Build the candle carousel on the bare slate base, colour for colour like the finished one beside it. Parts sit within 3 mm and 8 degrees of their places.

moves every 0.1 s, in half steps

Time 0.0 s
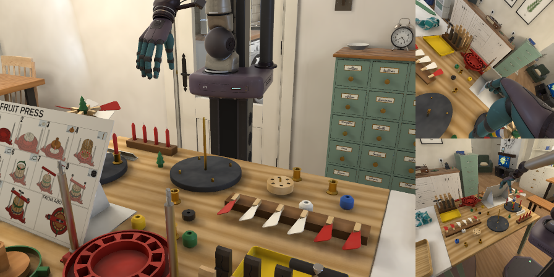C521 R464553516500600500468500405096t515488623i521606624m504606625r487607622l472604602e503462615

R500498503
R500494503
R500484503e500484500
R498468501e499466498
R498450501e500450500
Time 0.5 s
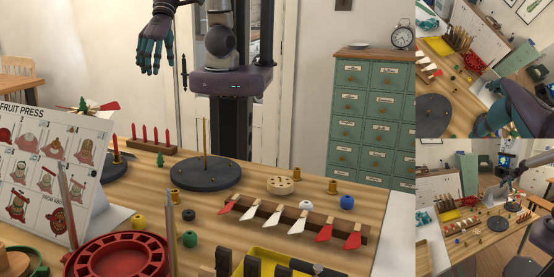C521 R464550516500600500468500405096t515488623i521606624m504606625r487607622l472604602e504460616

R500436503e503446503
R500434503e504446505
R500438503e503446503
R500444503e500446500
R498446501e500446500
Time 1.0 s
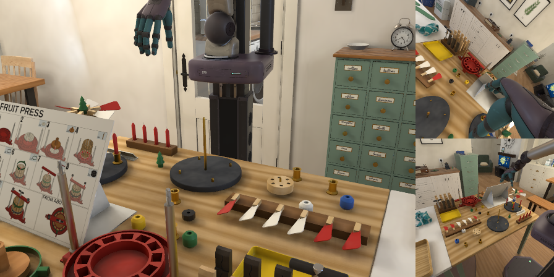C521 R464537516500600500468500405096t515488623i521606624m504606625r487607622l472604602e504449616

R498446501e500446500
R500448503e499448498
R500450503e499448498
R500458503e496448495
R500472503e496460495
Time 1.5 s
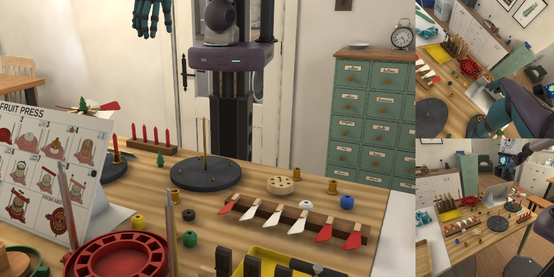C521 R464526516500600500468500405096t515488623i521606624m504606625r487607622l472604602e504438616

hold
hold
hold
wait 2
B500504500
B501513500
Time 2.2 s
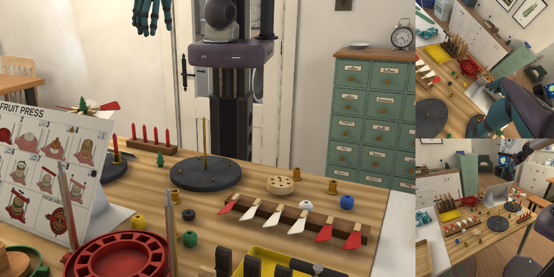C521 R464526517500600500468500405096t515488623i521606624m504606625r487607622l472604602e504435615

B502526500
B503539500
R509498498 B504551500
B505559500
B505564500
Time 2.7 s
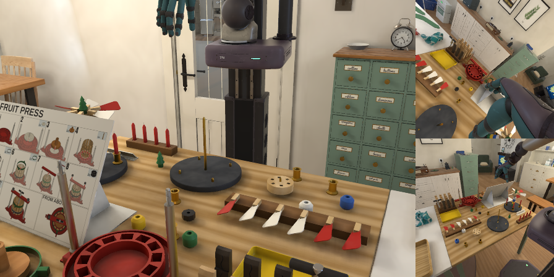C521 R484526508500600500468500405096t515488623i521606624m504606625r487607622l472604602e523435607

B505565499
B505563499
B505559500
B504553500
B504544500
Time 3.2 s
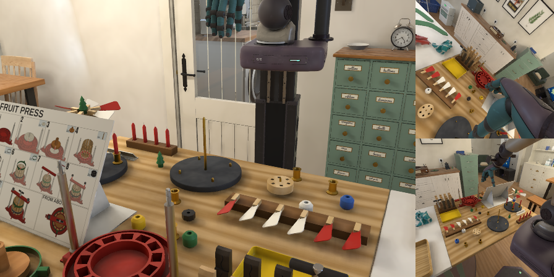C521 R514526495500600500468500405096t515488623i521606624m504606625r487607622l472604602e553435595

B503532500
B501518500
hold
hold
hold
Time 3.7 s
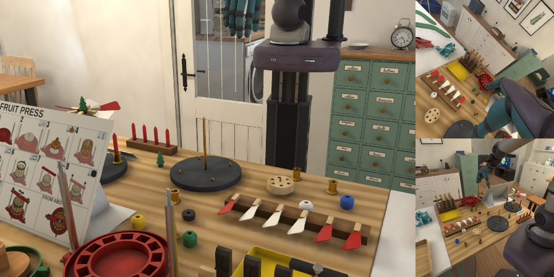C521 R521525493500600500468500405096t515488623i521606624m504606625r487607622l472604602e561435591

hold
hold
hold
hold
hold
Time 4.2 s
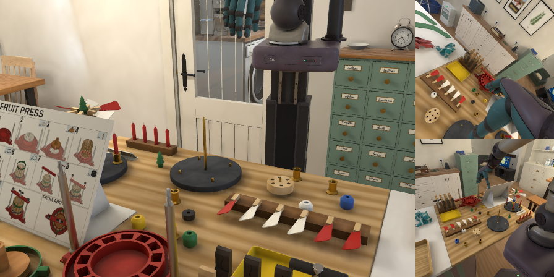C521 R522525492500600500468500405096t515488623i521606624m504606625r487607622l472604602e561435591

hold
hold
Ri501500500m501500500r500484501l500495502
Ri502500500r500456492l502471507
Rm502500500r502437465l506442492
Ri502500500r503451448l507441464
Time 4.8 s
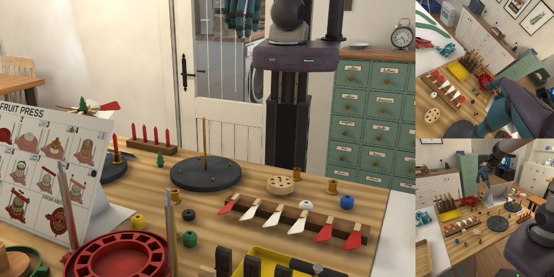C521 R522525492500600500468500405096t515488623i523605624m505606625r488550602l475559605e561435591

Rr502477456l505465455
Rr501496479l501492465
Rr500500495l500500488
Rt500503501i500496501m500496500r500501496l501501494
R495502494499504498500t500512501i500485501m500488500
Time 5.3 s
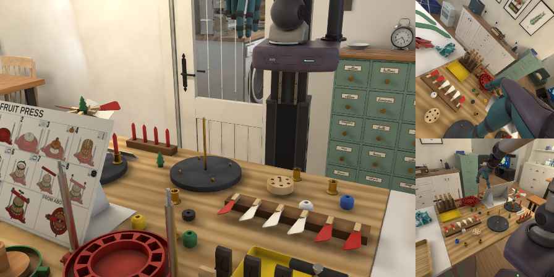C521 R522525492500600500468500405096t515489623i524603625m506604625r490540568l479539561e561435591

R487506485499508496500m500488500
R473522463496518493500t500513500i500489500m500488500
R457540442495528488500t500511500i500489500m500488500
R446560425493538485500t500513500i500488500m500488500
R441572416491542484500t500512500i500490500m500488500
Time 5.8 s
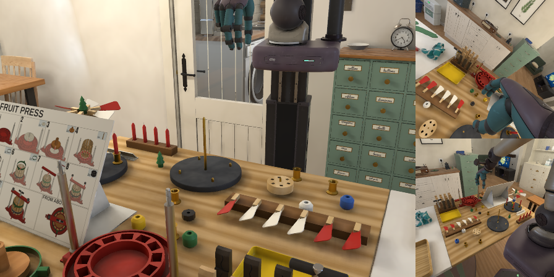C521 R515533482507600497452501412058t515510624i524581626m506584625r490540566l479540559e553436582

R438578413490544485500t500509500i500498500m500497500r500500499
R438580413488544486500t500501500i500498500m500498500
R440580415487544488500t500506499i500495499m500496499
R440582415485544489500t501520496i499487498m500488497r500500497l500500498
R441584416485544489500t500503500i500498500m500498500r500500501l500499500
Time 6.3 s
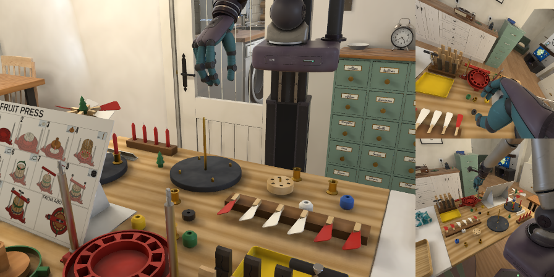C521 R502550462515598485427501432032t516525623i523571624m506574624r490540565l479540558e545445557

R442588418484542490500t500495501i500504501r500500501
R443594422484540490500
R447598427485538492500l500500501
R451604431486536493500
R456610437485534495500
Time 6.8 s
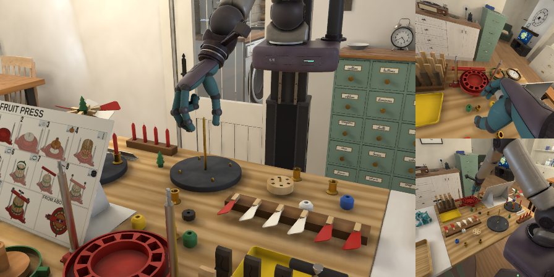C521 R491571445516594471411501454047t515516624i524577626m506578625r490540566l479539560e545463533

R462616443486532496500
R465622451487528498500
R471626457490524498500
R476630466490520498500
R479632473492516499500
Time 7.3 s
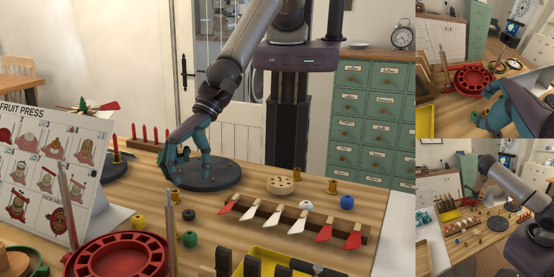C521 R485597435512592462404501471047t515516624i524578626m506578625r490540566l479539560e548489515

R486632481494512500500
R491618489
R493600495497504500500
R497570500
R498546501
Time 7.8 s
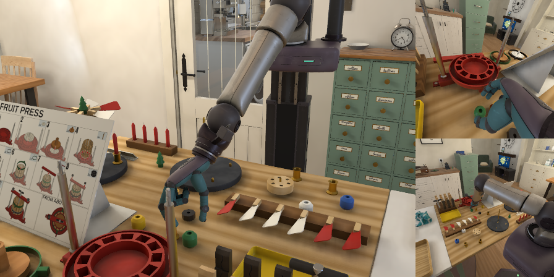C521 R483619432511591459403500475047t515516624i524578626m506578625r490540566l479539560e548512509

R500522503
hold
hold
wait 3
R498496504
hold
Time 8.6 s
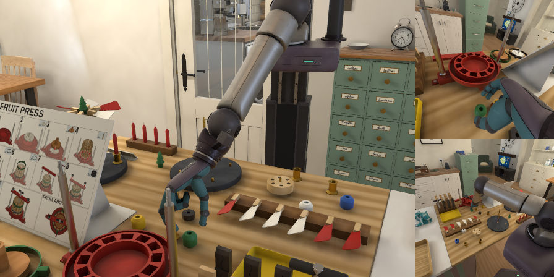C521 R483621432510591459403500476047t515516624i524578626m506578625r490540566l479539560e548514508

hold
hold
R500512503
R500526503t500505500i500495500m500495500
R500542503
R497548503t500505500m500495500
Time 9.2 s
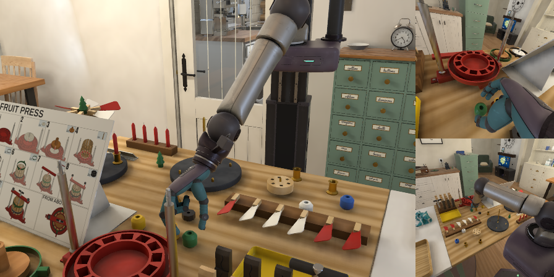C521 R483625432511591459403500476040t515519624i524574626m506574625r490540566l479539560e548518508

R498540501t500505499i500497499m500499499r500500499l500500499
R498530504t499500500i500499500m501500500r500500499l501500500
Rt499500500m501500500r500501500
R500506503t500499500r500500501
Rm500499500r500500501
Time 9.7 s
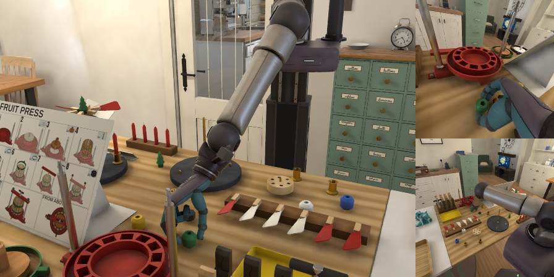C521 R482630432510591459403500475036t515521624i524572626m507573625r490540566l479539560e548523508

Rt500505500i500494500m499495500
Rt500507500m499490500
Rt500504500i500494499m500496500
Rt500499500i500498499m500501500
Rt501507499i499496499m500499499r500501499l500500499
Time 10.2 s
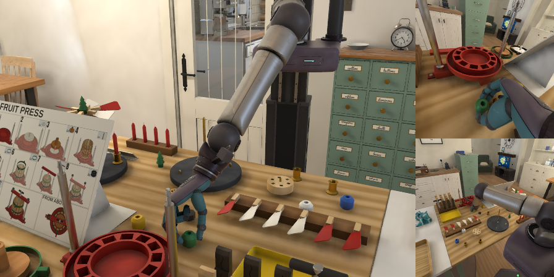C521 R482630432510591459403499476029t515523625i524567625m506568625r490540566l479539560e549524508

Rt501514497i499494499m500495498r500500497l500500498
R501504504t502519495i499491498m500492497l500500497
R501490504r500500497
R502472509i499490497m500491497r500500497l501501497
R501446528499496498500t501516496r500500497
